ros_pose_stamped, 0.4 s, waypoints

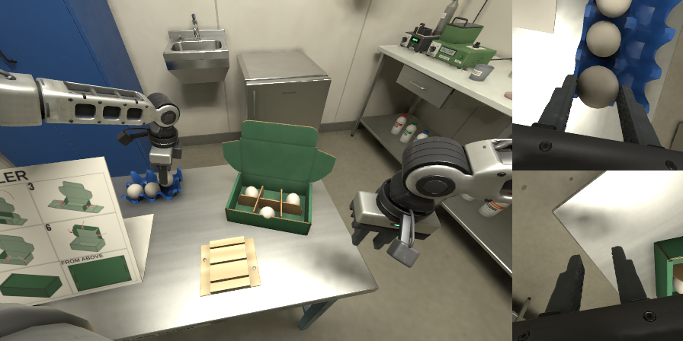R 363 -138 142, 4 0 -100, -8 100 0, 30. L 450 395 95, -11 24 -96, 91 42 0, 43. Base. Head 16 45. Camera 118 22 529, 68 19 -71, 27 -96 0
right_pose: {position: {x: 0.3628, y: -0.1383, z: 0.1422}, orientation: {x: -0.039, y: 0.999, z: 0.001, w: 0.019}}
right_gripper: {position: 0.0302}
left_pose: {position: {x: 0.4505, y: 0.3946, z: 0.0948}, orientation: {x: -0.533, y: -0.836, z: -0.073, w: 0.110}}
left_gripper: {position: 0.0427}
base: {forward: 0.0000, left: 0.0000, turn_left: 0.000}
head: {pan: 0.275, tilt: 0.784}

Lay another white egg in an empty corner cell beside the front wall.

right_pose: {position: {x: 0.3629, y: -0.1384, z: 0.1419}, orientation: {x: -0.039, y: 0.999, z: 0.001, w: 0.019}}
left_pose: {position: {x: 0.4485, y: 0.3554, z: 0.1231}, orientation: {x: -0.447, y: -0.889, z: -0.063, w: 0.073}}
left_gripper: {position: 0.0407}
